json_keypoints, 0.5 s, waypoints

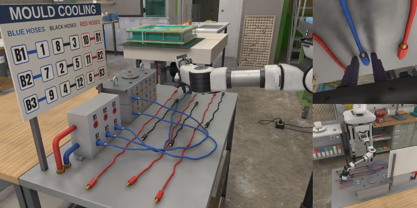R 764 -399 15, -1 -49 -87, 100 -2 0, 25. Base. Camera 424 891 489, 35 -85 -38, -93 -38 -2
{"arm": {"points": [765.2, -340.2, 120.0, 741.7, -398.5, 15.3, 786.9, -399.3, 15.4]}, "base": [0.0, 0.0, 0.000]}

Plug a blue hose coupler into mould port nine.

{"arm": {"points": [764.4, -339.4, 131.2, 754.1, -397.8, 26.4, 774.4, -397.8, 26.4]}}
